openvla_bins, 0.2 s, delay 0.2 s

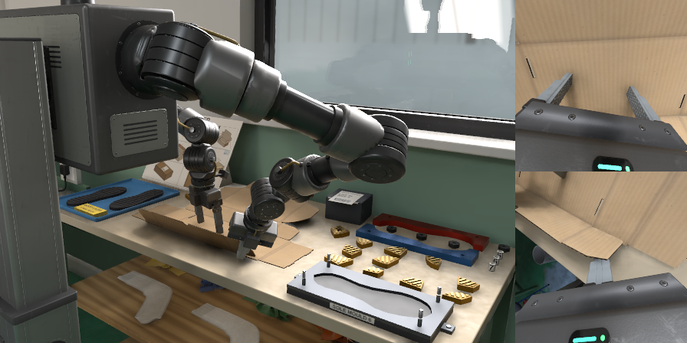R -40 207 1209, -30 70 65, 95 26 16, 0. L -144 159 1435, 10 93 34, 60 22 -77, 99. Base. Camera 1346, 1 -97 -26

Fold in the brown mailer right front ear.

127 116 146 123 139 137 0 128 128 128 128 128 128 232 128 128 128
